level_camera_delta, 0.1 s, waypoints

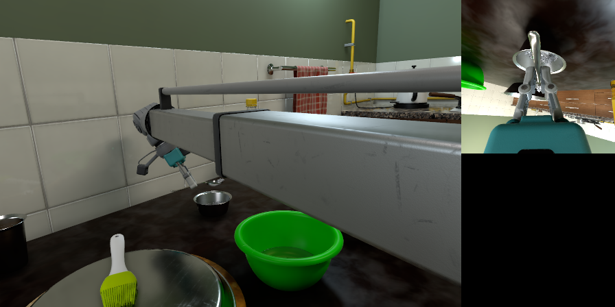R -109 237 719, 50 86 -12, -4 16 99, 5. Camera 1076, -1 22 98, 100 5 0

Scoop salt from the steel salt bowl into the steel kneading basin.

R500483500500500501495
